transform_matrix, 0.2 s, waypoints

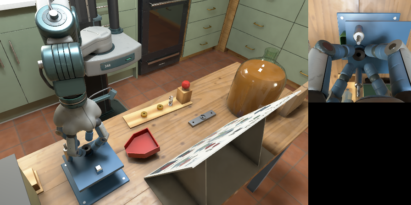R 535 -288 863, 0 0 -100, 69 -72 0, 32, tips 0 -25 158, 26 0 158, 0 26 157, -26 0 157. Base. Camera 930 -387 1354, -57 49 -66, 62 78 5
matrix: 0.723 0.691 0.001 0.535 0.691 -0.723 -0.003 -0.288 -0.001 0.003 -1.000 0.863; gripper: 0.032; thumb: 0.000 -0.025 0.158; index: 0.026 0.000 0.158; middle: 0.000 0.026 0.157; ring: -0.026 0.000 0.157
base: 0.000 0.000 0.000

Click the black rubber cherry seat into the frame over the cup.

matrix: 0.723 0.691 0.000 0.534 0.691 -0.723 -0.004 -0.288 -0.003 0.003 -1.000 0.864; gripper: 0.017; thumb: 0.000 -0.020 0.156; index: 0.017 0.000 0.155; middle: 0.000 0.018 0.155; ring: -0.018 0.000 0.155
